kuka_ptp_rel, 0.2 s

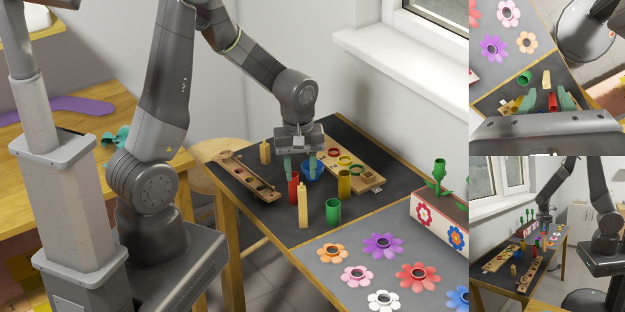R joints 24 30 109 0 40 -55, 373 -208 899, 0 0 -100, -53 85 0, 44. Torso joints 454. Base. Camera -939 -897 1966, 69 46 -56, 50 -86 -9

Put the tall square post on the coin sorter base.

PTP_REL {A1 -0.02, A2 0.35, A3 0.15, A4 0.00, A5 -0.49, A6 0.02}
